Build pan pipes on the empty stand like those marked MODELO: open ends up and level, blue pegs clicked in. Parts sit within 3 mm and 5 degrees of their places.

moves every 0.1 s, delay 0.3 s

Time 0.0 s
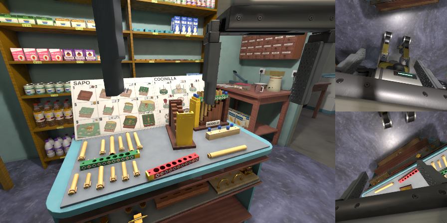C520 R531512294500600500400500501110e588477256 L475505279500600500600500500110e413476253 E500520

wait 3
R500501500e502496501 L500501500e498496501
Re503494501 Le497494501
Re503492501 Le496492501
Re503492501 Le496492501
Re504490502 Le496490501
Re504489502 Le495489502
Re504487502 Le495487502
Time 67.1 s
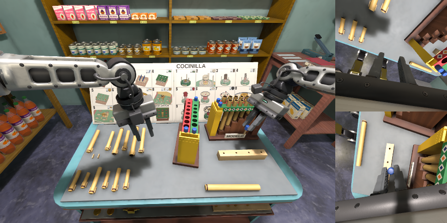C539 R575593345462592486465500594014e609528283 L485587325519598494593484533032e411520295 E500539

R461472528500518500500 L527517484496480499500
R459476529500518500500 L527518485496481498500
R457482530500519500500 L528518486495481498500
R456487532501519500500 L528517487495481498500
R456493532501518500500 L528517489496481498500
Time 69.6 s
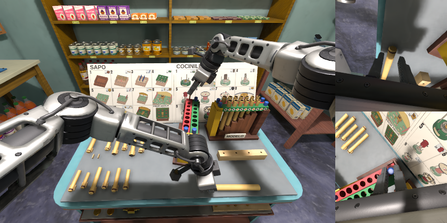C538 R525578381463591517543500590014e568523303 L538627305534594500500500600032e454544302 E500539

L501503500500500500496
hold
L500500500500500500496
hold
L500500500500500500496
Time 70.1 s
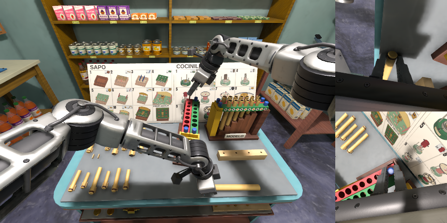C539 R525579381464591517543500590014e568524303 L540631305534594500500500600025e456548301 E500539

hold
L500500500500500500496
hold
L500500500500500500496
hold
R500501500500500500490 L500500500500500500505
R500506500
R500511500
R500513500
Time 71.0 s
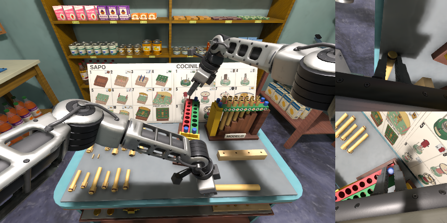C538 R525579381464591517543500590014e568524303 L540631305534594500500500600018e456548301 E500539

R500513500
R500514500
R500515500
R500518500
R500518500
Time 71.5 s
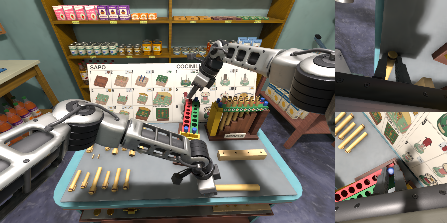C538 R525583381463591518543500590014e568526303 L539631305534594500500500600018e456548301 E500539

R500514500
hold
hold
R500510500
R500507500
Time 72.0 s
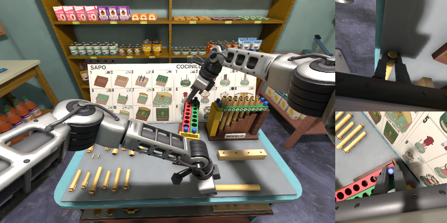C538 R525586381463591518543500590014e568528304 L540631306534594500500500600018e456548302 E500539

R500503500
R500500500
hold
hold
R500499500500500500510 L500490500
R500499500500500500504 L500479500
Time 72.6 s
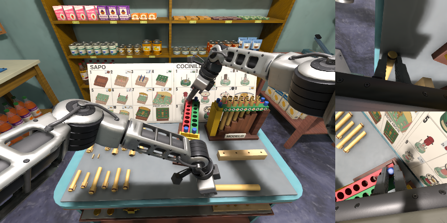C538 R525586381463591518543500590014e568527303 L540631305534594500500500600018e456548301 E500539

L499465501500500496500
R500500500 L498453500500501492500
L491447501500501489500e465473505
R500499500e500496500 L484447501500502487500e456474503
R500492500 L477450502500502486500
